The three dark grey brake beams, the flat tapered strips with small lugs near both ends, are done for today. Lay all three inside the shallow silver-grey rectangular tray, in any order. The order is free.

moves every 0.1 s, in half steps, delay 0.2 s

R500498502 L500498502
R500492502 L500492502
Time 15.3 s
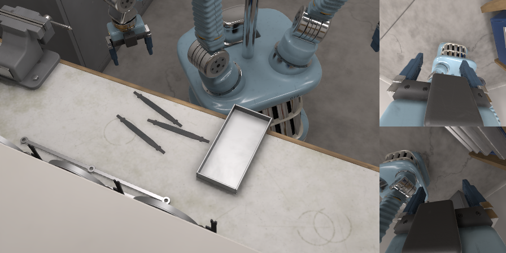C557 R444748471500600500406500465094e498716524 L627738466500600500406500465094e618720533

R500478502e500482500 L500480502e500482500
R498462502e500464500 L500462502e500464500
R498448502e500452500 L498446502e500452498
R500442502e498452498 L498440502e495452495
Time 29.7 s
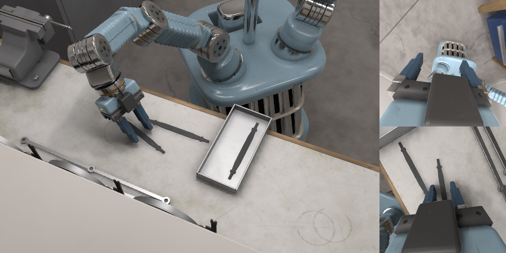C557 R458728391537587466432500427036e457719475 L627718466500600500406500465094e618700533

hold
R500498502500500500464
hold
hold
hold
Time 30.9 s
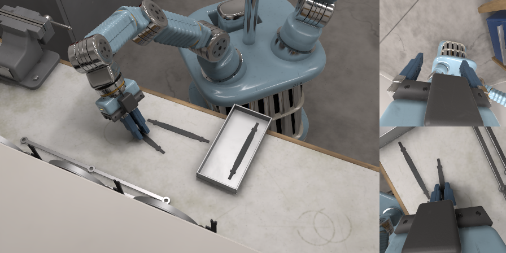C557 R458728391537587466432500427012e458719475 L627718466500600500406500465094e618700533

R540460496502528500500
R551476491504534499500
R553488491502538500500
R555494490500540500500
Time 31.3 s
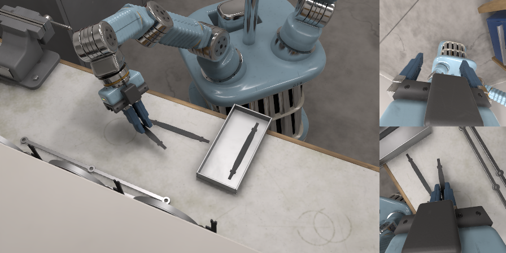C557 R462720390533586461425499434012e462717474 L627718466500600500406500465094e618700533

R556494492498540498500
R555494490498540498500
R557494490500540500500
R555494490500540500500
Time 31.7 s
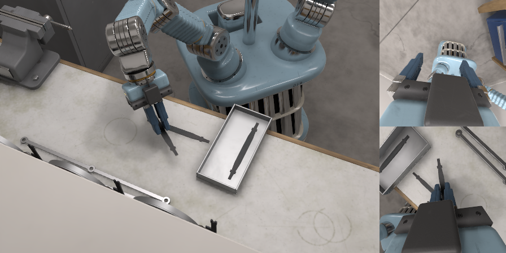C557 R473719387522587455410500456012e466710481 L627718466500600500406500465094e618700533

R558494492500538500500
R556494492500540500500
R557494490500540500500
R555496488498540500500
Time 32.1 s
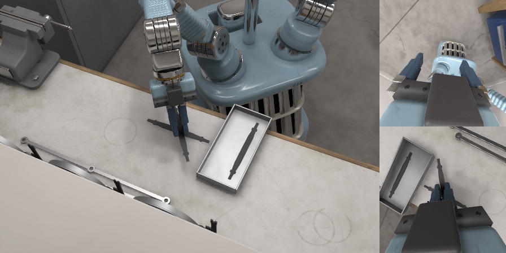C557 R485718385507587451401500485012e472708482 L627718466500600500406500465094e618700533

R555496490498538500500
R555496490500540500500
R555494490500540498500
R555496490500540500500
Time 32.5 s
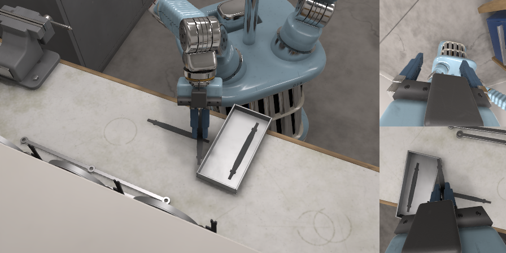C557 R496718382493586450401499512012e478709475 L627718466500600500406500465094e618700534

R557498490498538500500
R555508490500532500500
R547514492500524500500
R530512496
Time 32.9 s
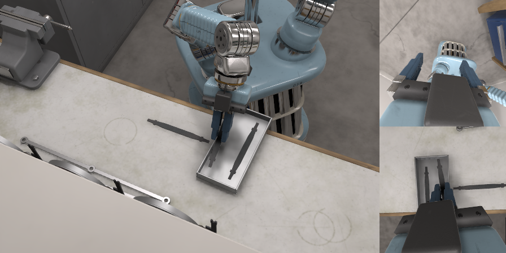C557 R507718380481586454408500539012e490712466 L627718466500600500406500465094e618700534

R514504499498504500500
hold
hold
R500498502500500500500
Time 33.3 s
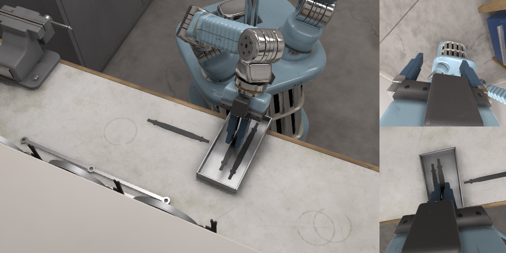C557 R513721379477586455411500546012e494713464 L627718466500600500406500465094e618700534

hold
hold
R498512502
R498524502e478502501
R498524502e478502501
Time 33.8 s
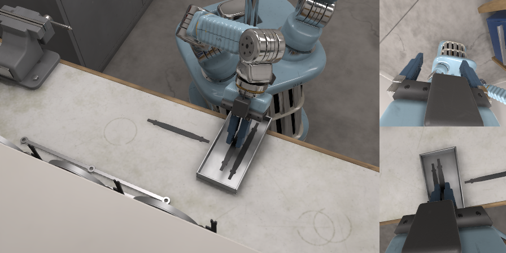C557 R513721379477586455411500546012e494713464 L627718466500600500406500465094e618700534

R498514502500500500510
R501504504500502500505
hold
R500498502
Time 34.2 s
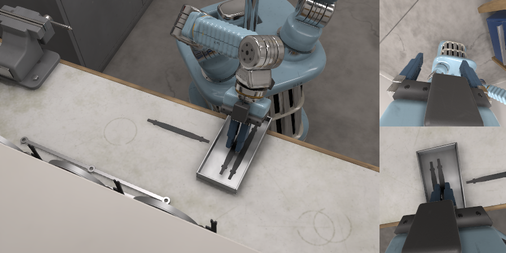C557 R513726379476586455411500546018e490713465 L627718466500600500406500465094e618700533

hold
hold
hold
R501470506
R502446508500496500500
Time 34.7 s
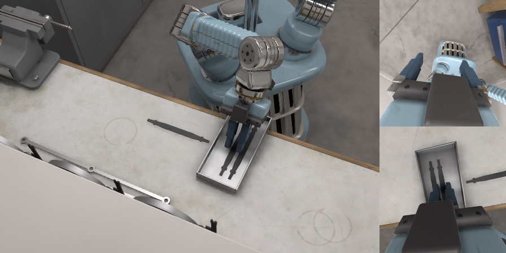C557 R513726379476586455412500547017e490713465 L627718466500600500406500465094e618700534

R497440513502484500500
R486456513502472502519
R477474515502464502500
R474490514502460502500
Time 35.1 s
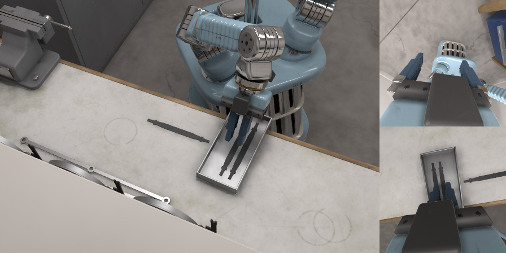C557 R512717380479587455409499541017e493713464 L627718466500600500406500465094e618700534

R472498514502458500500
R474500512502458500500
R474500512502458502500
R474502512502458502500
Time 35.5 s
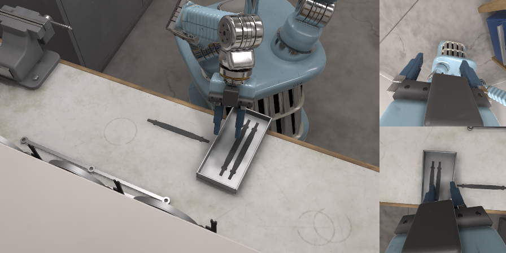C557 R507716382492587452401498514036e483710470 L627718466500600500406500465094e618700533

R474502512504458501500
R474500514504460499500
R474500512502458500500
R474500514502458502500e472508504
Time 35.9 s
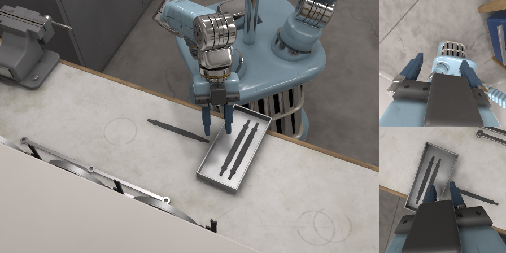C557 R503717384503588453401497489036e478710474 L627718466500600500406500465094e618700533

R474502512502458502500
R474504512504460501500
R474502512504460501500
R476502513502460502500
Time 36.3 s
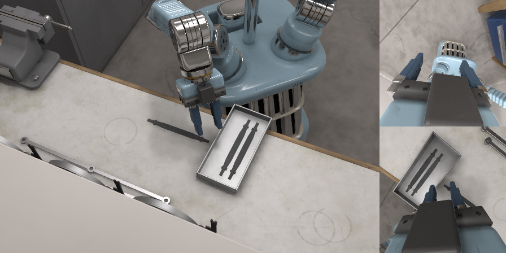C557 R497718386517589458409497458036e472711475 L627718466500600500406500465094e618700534

R474502512502458502500
R474502514502458502500
R474502512504458501500
R474504514502458502500
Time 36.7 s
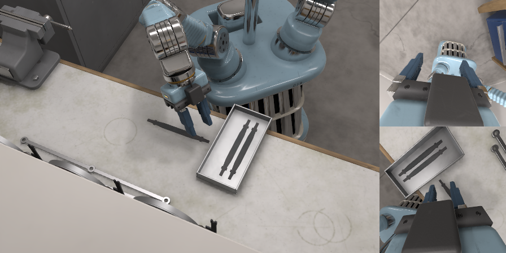C557 R492718388527590466425498434036e470714471 L627718466500600500406500465094e618700534

R474508514500460502500
R472512514497462503500
R472522514500470502500
R472530514506480501500
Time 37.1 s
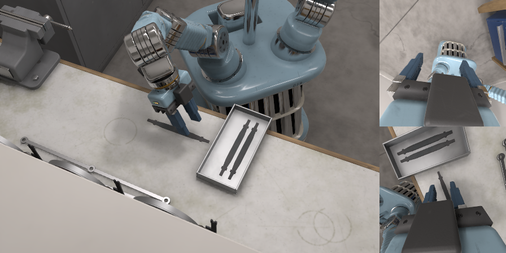C557 R487720391535591476447498416036e470718466 L627718466500600500406500465094e618700534

R482524512506490501500
R493510506
R499500504
R500498502500500500500
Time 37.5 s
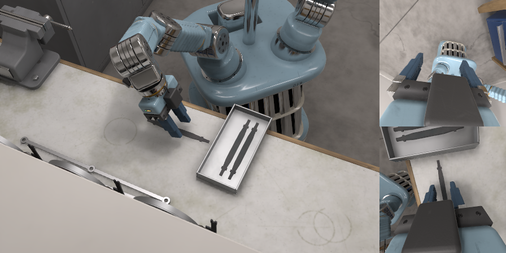C557 R482725392537591482458500409036e466719467 L627718466500600500406500465094e618700534

hold
hold
hold
R501504504
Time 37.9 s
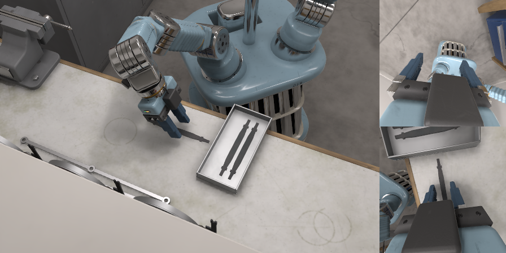C557 R482725392537591482458500409036e466719467 L627718466500600500406500465094e618700534

R501512504
R501512504
R500506502
R500500502
